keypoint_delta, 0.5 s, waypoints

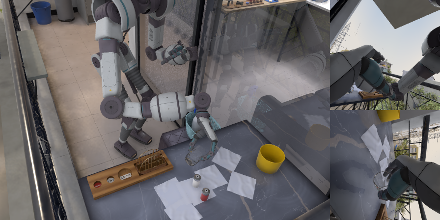R 210 1001 854, -49 71 -50, 71 0 -70, 56, tips 22 17 153, 30 95 154, 5 93 154. L 53 765 1334, -80 16 -57, -28 75 60, 119, tips 21 14 152, 30 -130 154, 6 -130 154. Base. Camera 1767, 3 65 76, 100 -5 0

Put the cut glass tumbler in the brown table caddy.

R434379469562547528522530534t501525496i500482497m500492498 L500500500t500500500i500500500m500500500 B500500500
